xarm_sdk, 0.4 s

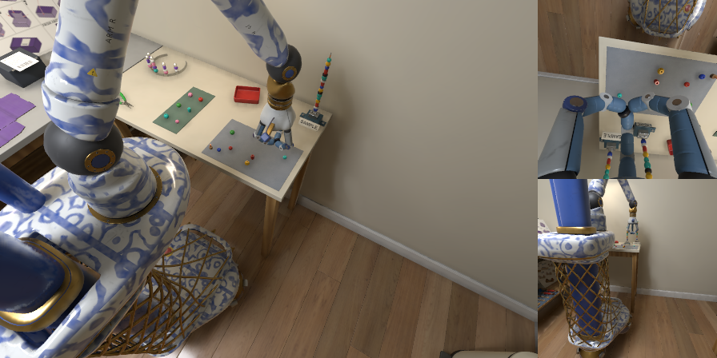R 397 -216 912, 0 -1 -100, 38 92 -1, 6, tips 0 -11 132, 9 5 132, -9 5 131. Base. Camera -58 -402 1479, 50 21 -84, 47 -88 6
arm.set_servo_cartesian([397.1, -215.8, 912.3, -179.6, 0.1, 157.5])
arm.set_gripper_position(34)
arm.move_thumb(0.0, -11.2, 131.5)
arm.move_index(9.5, 4.7, 131.6)
arm.move_middle(-9.4, 5.1, 131.5)
base.move(0.0, 0.0, 0.0)

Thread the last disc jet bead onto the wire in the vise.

arm.set_servo_cartesian([397.3, -209.1, 878.4, -179.6, 0.1, 157.5])
arm.set_gripper_position(0)
arm.move_thumb(0.0, -7.6, 129.6)
arm.move_index(8.1, 3.4, 130.7)
arm.move_middle(-5.3, 0.3, 127.5)
base.move(0.0, 0.2, 0.0)
